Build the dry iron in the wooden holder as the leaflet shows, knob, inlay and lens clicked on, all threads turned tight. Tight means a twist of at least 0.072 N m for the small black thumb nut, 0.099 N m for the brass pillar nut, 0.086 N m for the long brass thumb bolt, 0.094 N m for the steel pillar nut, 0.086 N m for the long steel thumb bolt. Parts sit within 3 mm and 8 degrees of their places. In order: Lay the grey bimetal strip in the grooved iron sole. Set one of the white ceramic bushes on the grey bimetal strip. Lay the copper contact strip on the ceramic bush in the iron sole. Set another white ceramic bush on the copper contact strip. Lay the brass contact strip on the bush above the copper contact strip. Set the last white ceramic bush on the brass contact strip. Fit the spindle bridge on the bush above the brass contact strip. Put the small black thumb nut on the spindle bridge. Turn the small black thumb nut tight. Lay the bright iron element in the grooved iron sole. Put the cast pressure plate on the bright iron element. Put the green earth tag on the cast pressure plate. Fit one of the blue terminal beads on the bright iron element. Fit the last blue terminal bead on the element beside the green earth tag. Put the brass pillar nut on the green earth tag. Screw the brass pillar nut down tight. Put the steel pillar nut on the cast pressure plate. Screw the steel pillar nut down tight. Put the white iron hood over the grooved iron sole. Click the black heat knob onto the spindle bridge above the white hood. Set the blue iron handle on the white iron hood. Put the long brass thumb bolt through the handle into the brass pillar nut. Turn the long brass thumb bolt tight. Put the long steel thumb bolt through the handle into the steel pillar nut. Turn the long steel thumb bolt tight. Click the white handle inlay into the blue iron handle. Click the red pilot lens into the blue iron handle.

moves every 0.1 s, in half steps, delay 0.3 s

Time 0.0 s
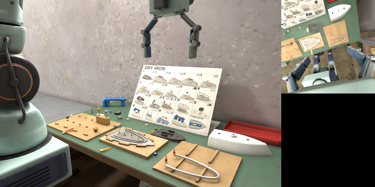C514 R518510395500600501577501437138e439427360

hold
R498498504500502500500
R493496511500506498500
R481510526498516496500
R467538544497526494460
R457558559495534491460
R450568567495538489460
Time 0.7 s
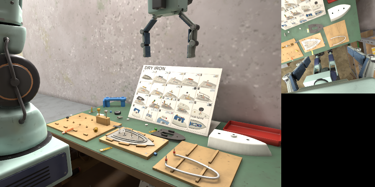C514 R517509397501600501575500434138e438427359

R448570568497540490460
R448570570499540488460
R450572571499540488460
R450570569499540488460
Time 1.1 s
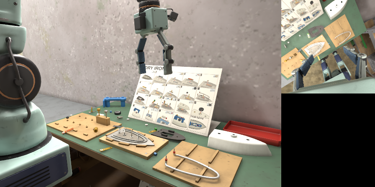C514 R507522410507600495555492417109e436427360

R450570571502540486460
R448572570504540486469
R448570570504542486500
R448570570504540486500
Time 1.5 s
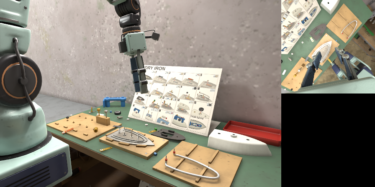C514 R495538425514599490525487404051e437428369

R448570570506540485500
R450570569506540485500
R448570570506540485500
R448570568506538485500
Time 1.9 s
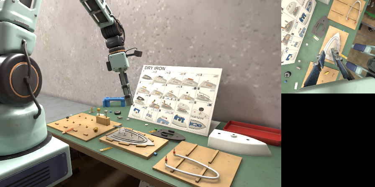C514 R484554441521597486494487401027e437433385

R455564561508534485500
R462556554508530487500
R472540537505520491500
R486528518504510496500
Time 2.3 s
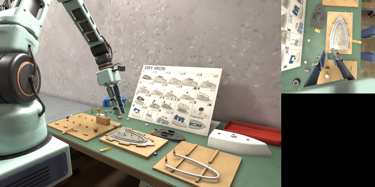C514 R472570456528594481463493407027e431444405

R495516506504504498500
hold
hold
hold
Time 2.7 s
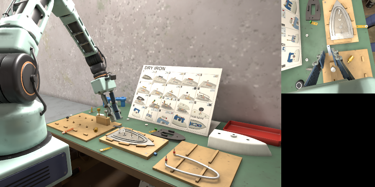C514 R467578462531593480451498413027e425453416

hold
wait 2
R500506496503500510500
R501512490506502519500
R503522490506502517500
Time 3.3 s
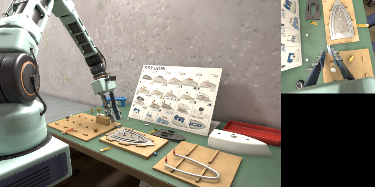C514 R467578462531593481451499413027e425453416

R500528498
R500524500502500502500
R500514500
hold
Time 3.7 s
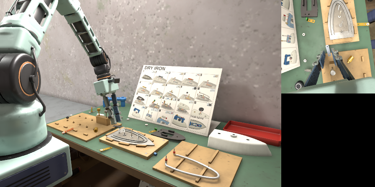C514 R468581461522596484450497413027e431452414

hold
hold
R500506498498500500482
hold
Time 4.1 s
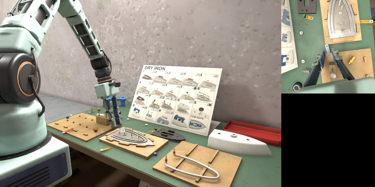C514 R467584461521597485450497413027e431453416

hold
hold
hold
hold
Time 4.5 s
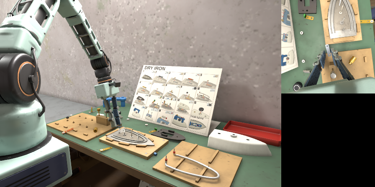C514 R468584462522596485450498413019e431453416

R502480498498496502500
R503462494498488504500
R508466487497470510500
R512484479494450515500
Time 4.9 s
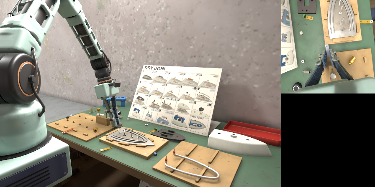C514 R467584461522596485450497413012e431453416

R517490474492432519500
R518488470492420519500
R518488468494416519500
R518490466496416520500
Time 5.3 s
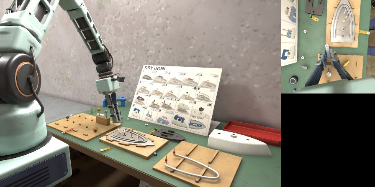C514 R469578458518597486472492404012e435448410

R518490466498414520500
R518488468498414518500
R518488468500414516500
R518490468502414514500
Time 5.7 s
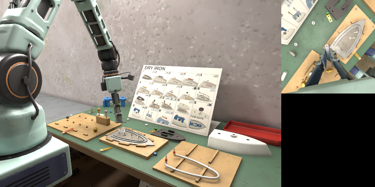C514 R473576451511599492534488407012e446443400

R518490466504414515500
R518490468507414513500
R518490468509414511500
R518488468509414509500
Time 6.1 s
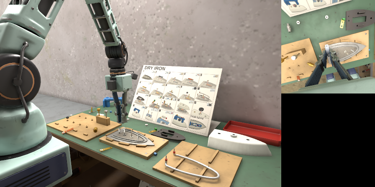C514 R477573444503600497585496448012e455439390

R518488468511414509500
R518490468513416508500
R518492468515416506500
R516492470515422506500
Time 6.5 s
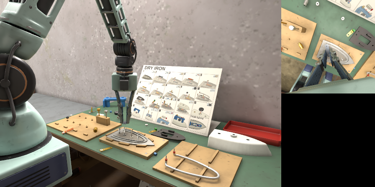C514 R481571437495600503599505510012e462438379

R513502477512440503500e535510460
R508514485508460501500
R503520494504478500500
R500518498
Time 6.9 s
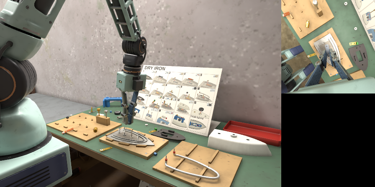C514 R484569431488599508579505561012e469438367

hold
hold
R500500500
hold
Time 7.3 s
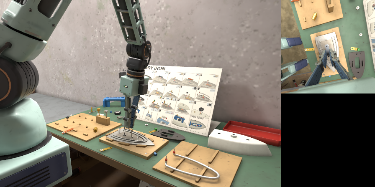C514 R485572428484598509560502580012e474440365

hold
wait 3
R502500500498498502500
R502500500496498504500
R502502500496498504500
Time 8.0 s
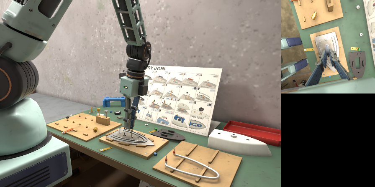C514 R485572428484598509560502580012e474441365

R500504500
R500504498500498502500
R500506498
R500506500500500500500
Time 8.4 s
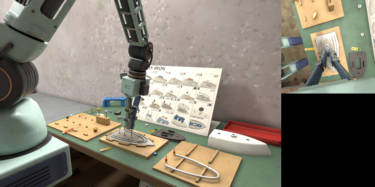C514 R486573428482598506559505581012e476442366

R498506502
R500506500
hold
R500502500
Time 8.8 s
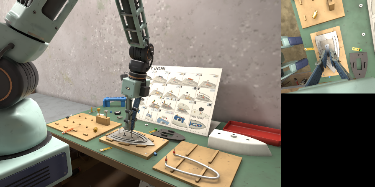C514 R486574428482598506558506581012e477443366

hold
hold
hold
R500508500
R500518500
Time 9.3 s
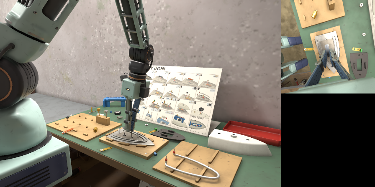C514 R486575428482598506558506581012e477443366

R500526500
R500528500
R500522500
R500512500
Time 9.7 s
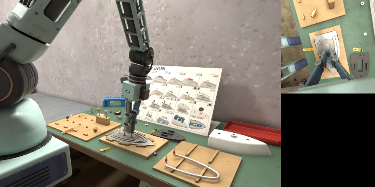C514 R486577428482598506559506581012e478444367

R500506500
hold
hold
R500502500500500500508
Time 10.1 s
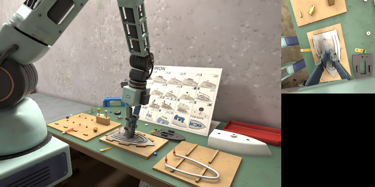C514 R486581428481598506558506581012e481446369

hold
hold
hold
R500492500
R500474500
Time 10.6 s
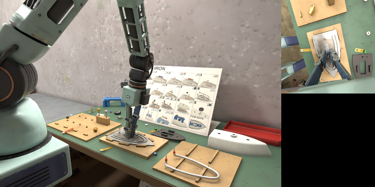C514 R486581428482598506559506581020e481446369

R502450504
R505428511498500498500
R513430528498502496507
R524448555497502494500
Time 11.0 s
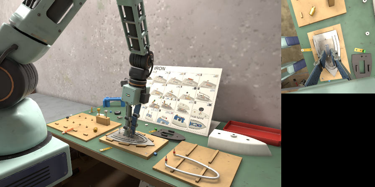C514 R486579428482598506558506581020e480445368

R535472579495502491500
R542490593495504489500
R545508600495504487500
R545526600496504485500
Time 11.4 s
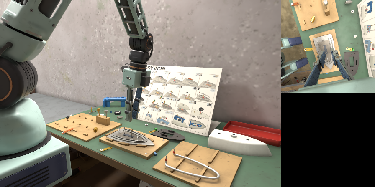C514 R489565435485599505559505580027e473441368

R540544591497504488500
R532560572499504490500
R523566549499502490500
R511556523
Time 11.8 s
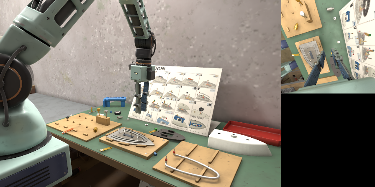C514 R498566456494600501562503579027e478450384

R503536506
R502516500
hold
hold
